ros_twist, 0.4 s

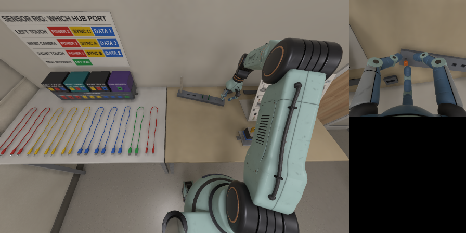R 565 -136 100, -4 8 -100, 58 82 4, 29, tips 0 -22 147, 20 11 147, -20 11 147. Base. Head 0 58. Camera 38 210 705, 53 0 -85, 0 -100 0

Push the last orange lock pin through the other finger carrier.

twist: {linear: {x: 0.078, y: -0.010, z: -0.029}, angular: {x: -0.15, y: -0.07, z: 0.19}}
gripper: {position: 0.030}
thumb: {thumb_x: 0.000, thumb_y: 0.000, thumb_z: 0.000}
index: {index_x: 0.000, index_y: 0.000, index_z: 0.000}
middle: {middle_x: 0.000, middle_y: 0.000, middle_z: 0.000}
cmd_vel: {linear: {x: 0.000, y: 0.000}, angular: {z: 0.000}}
head: {pan: 0.00, tilt: 0.00}
